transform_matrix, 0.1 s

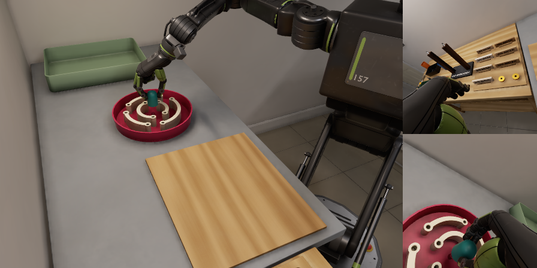R 312 -587 97, 0 1 -100, 68 -74 0, 26, tips 15 26 124, 24 66 125, 5 67 125, -10 43 56, -22 42 51. L 400 148 281, 0 1 -100, -100 0 0, 96, tips 15 12 123, 21 -106 124, 4 -106 125, -13 -107 122, -28 -104 102. Base. Camera 935 17 610, -66 -44 -62, -57 82 2
right matrix: 0.736 0.677 0.004 0.312 0.677 -0.736 0.009 -0.587 0.009 -0.004 -1.000 0.097; gripper: 0.026; thumb: 0.015 0.026 0.124; index: 0.024 0.066 0.125; middle: 0.005 0.067 0.125; ring: -0.010 0.043 0.056; little: -0.022 0.042 0.051
left matrix: 0.000 -1.000 0.005 0.400 -1.000 0.000 0.006 0.148 -0.006 -0.005 -1.000 0.281; gripper: 0.096; thumb: 0.015 0.012 0.123; index: 0.021 -0.106 0.124; middle: 0.004 -0.106 0.125; ring: -0.013 -0.107 0.122; little: -0.028 -0.104 0.102
base: 0.000 0.000 0.000

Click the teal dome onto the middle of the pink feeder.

right matrix: 0.736 0.677 -0.001 0.310 0.677 -0.736 0.003 -0.592 0.002 -0.003 -1.000 0.082; gripper: 0.012; thumb: 0.017 0.045 0.118; index: 0.022 0.056 0.122; middle: 0.006 0.058 0.122; little: -0.021 0.041 0.051
left matrix: 0.000 -1.000 0.003 0.400 -1.000 0.000 0.006 0.148 -0.006 -0.003 -1.000 0.281
